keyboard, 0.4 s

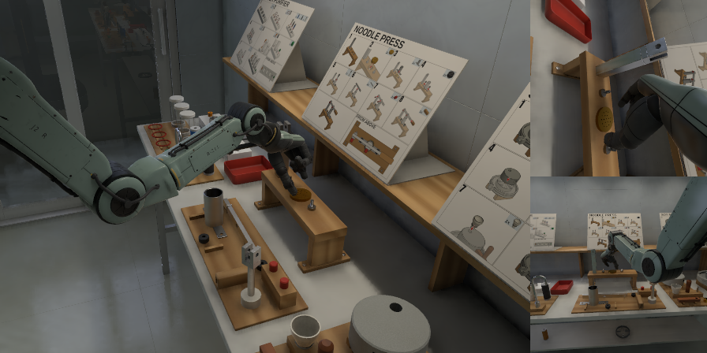R 100 591 1041, 45 88 -16, 38 -3 92, 44, tips 20 13 149, 19 99 150, 8 52 90, -14 49 80. Camera 746, 1 49 87, 100 -2 0

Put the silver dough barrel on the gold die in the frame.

> a3 r4
